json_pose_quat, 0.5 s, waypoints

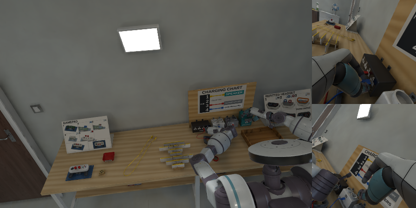R 820 -216 1054, 46 45 -76, 55 53 65, 9, tips 21 38 153, 24 79 155, 9 55 93. L 963 29 851, 77 5 -63, 1 -100 -7, 1, tips 22 -44 154, 24 -75 155, 9 -56 78. Base. Camera -429 481 2186, 82 0 -57, -9 -99 -12
{"right": {"position": [0.820, -0.216, 1.054], "rotation": [0.133, 0.366, 0.865, 0.317], "gripper": 0.009, "thumb": [0.021, 0.038, 0.153], "index": [0.024, 0.079, 0.155], "middle": [0.009, 0.055, 0.093]}, "left": {"position": [0.963, 0.029, 0.851], "rotation": [0.033, -0.903, 0.011, -0.428], "gripper": 0.001, "thumb": [0.022, -0.044, 0.154], "index": [0.024, -0.075, 0.155], "middle": [0.009, -0.056, 0.078]}, "base": [0.000, 0.000, 0.000]}

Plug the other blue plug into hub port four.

{"right": {"position": [0.821, -0.216, 1.053]}, "left": {"position": [0.969, 0.029, 0.850], "rotation": [0.031, -0.904, 0.005, -0.427], "gripper": 0.000, "thumb": [0.027, -0.067, 0.146], "index": [0.027, -0.053, 0.146]}}
